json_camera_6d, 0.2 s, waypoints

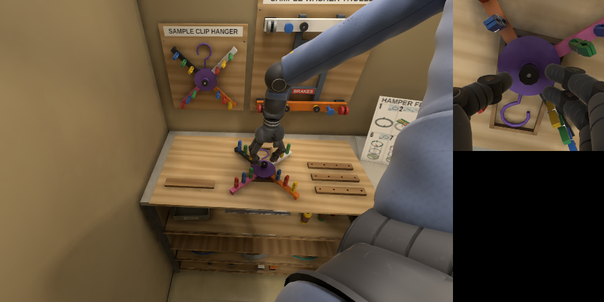R 164 32 893, 0 74 68, -100 7 -7, 39, tips 0 -31 177, 15 30 178, -15 30 178. Base. Head -32 41. Camera 1543, -1 -74 -67
{"arm": {"position": [0.164, 0.032, 0.893], "rotation": [0.095, 0.672, -0.735, -0.995, 0.066, -0.069], "gripper": 0.039, "thumb": [0.000, -0.031, 0.177], "index": [0.015, 0.030, 0.178], "middle": [-0.015, 0.030, 0.178]}, "base": [0.000, 0.000, 0.000], "head": [-0.562, 0.720]}

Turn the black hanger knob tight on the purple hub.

{"arm": {"position": [0.164, 0.048, 0.907], "rotation": [0.094, 0.672, -0.734, -0.996, 0.064, -0.070], "gripper": 0.028, "thumb": [0.000, -0.026, 0.177], "index": [0.015, 0.023, 0.178], "middle": [-0.015, 0.025, 0.178]}, "base": [0.001, -0.001, 0.000], "head": [-0.563, 0.720]}
